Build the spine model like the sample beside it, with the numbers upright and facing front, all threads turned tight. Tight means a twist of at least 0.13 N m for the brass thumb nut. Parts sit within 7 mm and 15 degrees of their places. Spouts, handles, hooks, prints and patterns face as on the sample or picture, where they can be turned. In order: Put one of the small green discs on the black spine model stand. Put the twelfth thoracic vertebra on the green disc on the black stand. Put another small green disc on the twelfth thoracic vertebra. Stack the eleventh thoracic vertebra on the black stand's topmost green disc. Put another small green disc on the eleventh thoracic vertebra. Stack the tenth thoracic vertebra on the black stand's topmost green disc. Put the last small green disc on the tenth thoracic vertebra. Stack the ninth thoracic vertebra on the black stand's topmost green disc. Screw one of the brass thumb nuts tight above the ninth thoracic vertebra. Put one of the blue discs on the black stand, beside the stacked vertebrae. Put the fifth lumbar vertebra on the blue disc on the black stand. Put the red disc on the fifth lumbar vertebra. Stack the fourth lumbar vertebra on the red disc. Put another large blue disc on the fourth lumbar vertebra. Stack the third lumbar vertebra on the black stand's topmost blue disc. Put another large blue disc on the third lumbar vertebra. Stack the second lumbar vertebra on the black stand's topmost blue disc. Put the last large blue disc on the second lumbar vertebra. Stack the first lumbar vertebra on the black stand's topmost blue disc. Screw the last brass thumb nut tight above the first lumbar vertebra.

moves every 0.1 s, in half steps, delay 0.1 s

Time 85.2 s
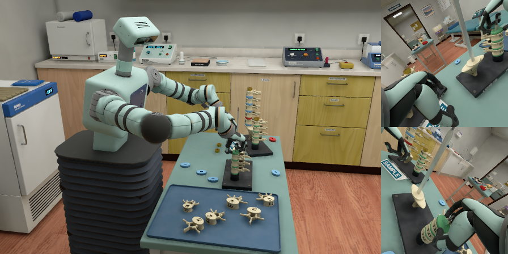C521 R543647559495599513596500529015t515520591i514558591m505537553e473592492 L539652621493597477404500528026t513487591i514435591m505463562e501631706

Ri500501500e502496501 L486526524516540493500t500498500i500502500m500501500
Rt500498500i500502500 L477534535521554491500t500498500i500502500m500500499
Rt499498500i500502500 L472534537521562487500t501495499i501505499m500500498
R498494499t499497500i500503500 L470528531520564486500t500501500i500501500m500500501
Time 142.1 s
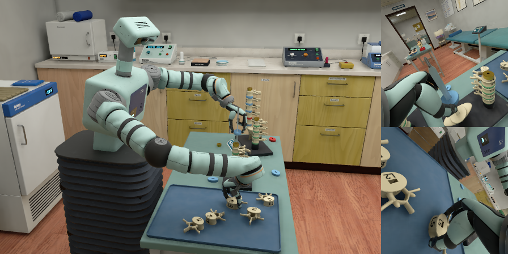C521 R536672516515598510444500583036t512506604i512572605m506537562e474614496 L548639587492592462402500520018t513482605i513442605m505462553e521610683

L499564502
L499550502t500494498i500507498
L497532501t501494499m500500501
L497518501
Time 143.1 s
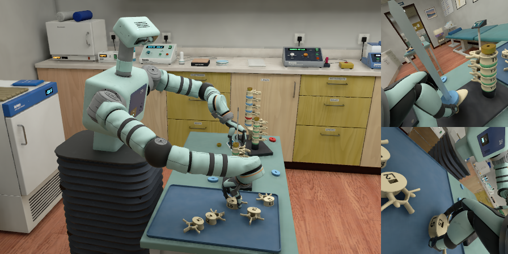C521 R536673516515598510444500583035t512507604i512572605m506537562e474614496 L548652587492592462402500520018t513483605i513442605m505462553e519618683

L496496502497500501500t500501500i500499500m500500501
R498498503t500505500i500495500 Lt500502500i500499500
Rt500504500i500495500 L499494502t500502500i500498500
Rt500502500i500498500 L501478503501500498500t500503500i500498500
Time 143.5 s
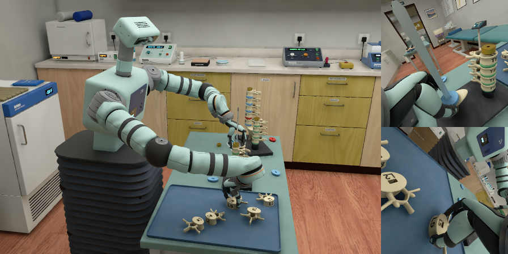C521 R536673516514599509444500583028t513511604i513567605m506537562e475614497 L548652587492592461402500520021t513485605i513440605m505462554e519618683

Rt500509499i500492499m500500499 L504458505504502498500t500505500i500494500m500500501
Rt501516498i501485498m500500497 L518430517505508499500t500510500i500488500m500501504
R497494501t501518497i502483497 L536406530507514500500t500508500m500501506
R498476503t501519497i502481497m500500497 L553404547511520497500m500501506
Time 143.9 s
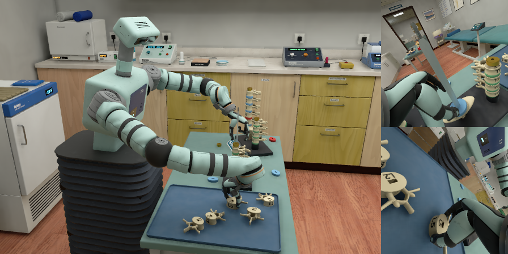C521 R536672516514599509444500583026t513513604i513566605m506537560e475614497 L553638591491593465403500526033t513492605i512430605m505463557e521608686

R498454511501504498500i502481496m500500497 L565414559512526495500m500500505
R501426526501512498500 L572426567513528494500
R506400541500520500500m500500497 L572438574516530493500
R509390552500526500500 L573450582517532491500
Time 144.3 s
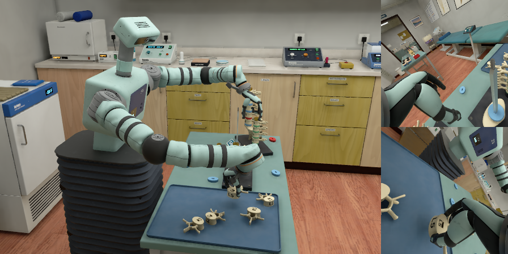C521 R537657521515599508451501587026t512513605i513565605m506537557e472607492 L569622606488597477411500546036t513494605i512428605m505463562e520597691

R511390557501530498500e499446490 L573458586518534489500
R511392564503532499500t502519496m500500498 L569468589518534485500
R511394569502534501500 L566476594519534483500
R511400576502536501500 L562488596519536483500
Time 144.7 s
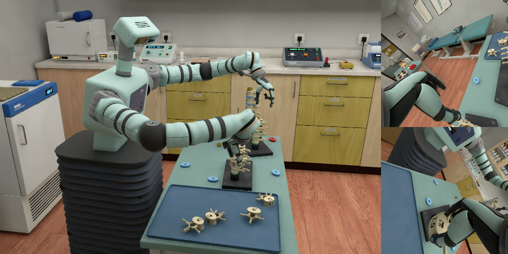C521 R540631537517599503478501597026t513513604i513565605m506537554e472595491 L587614629495600495428500570036t513494605i512428605m505463562e520594693

R513406581503536499500m500501498 L559498597517538482500
R514414587501536498500 L554512598517538480500
R513422593500538500500 L548528597516540477500
R512428599502538501500e529448538 L539552588513538478500
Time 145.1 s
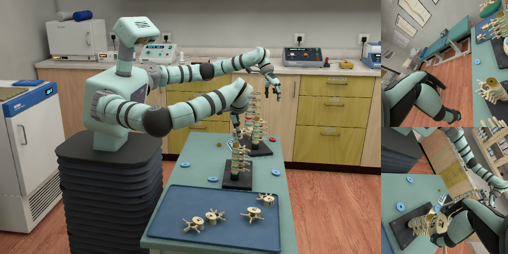C521 R543615554517598498503501600026t513513604i513565605m506538552e476585495 L598618648508600504449501586036t513494605i512428605m505463562e520596693

R512434602503538499500 L528576574512536479500
R511440604501538498500 L516598556509530484500
R510446598501536498500 L507612536504522489500
R509460584501532498500 L501618522503514490500
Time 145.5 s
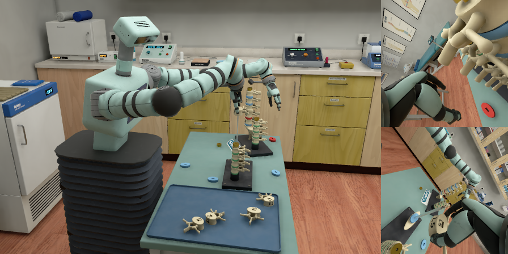C521 R546602577516598494531501595026t513513604i513565605m506538552e483572506 L603639661520598505470501595036t513494605i512428605m505463562e519606693

R506478566501526498500 L497614512503508495500
R502496540501516498500 L495596504502504497500
R499510518 L497576498
L498552496
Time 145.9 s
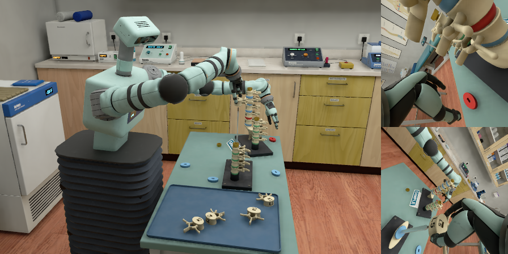C521 R547601587516598492543501590026t513513604i513565605m506538552e486569513 L604662663523597506474501597036t513494605i512428605m505463562e517616690

L497530498
R497498498 L494512499
hold
L496494500
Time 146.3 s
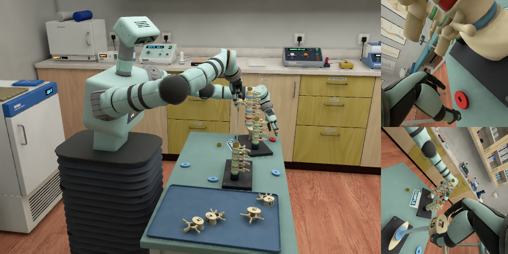C521 R547602587516598492543500590026t513513604i513565605m506538552e486569513 L604667663523597506474500597036t513494605i512428605m505463562e517618688

hold
hold
hold
hold
R497496498500502500500 L493494496
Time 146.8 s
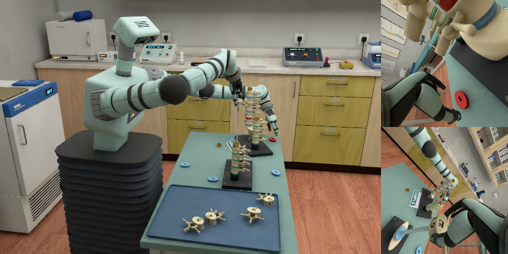C521 R547602587516598492543500590026t513513604i513565605m506538552e486569513 L604667663523597506474500597036t513494605i512428605m505463562e517617688

R496496495 L491492495
hold
hold
R497498498
R498500499502502501500
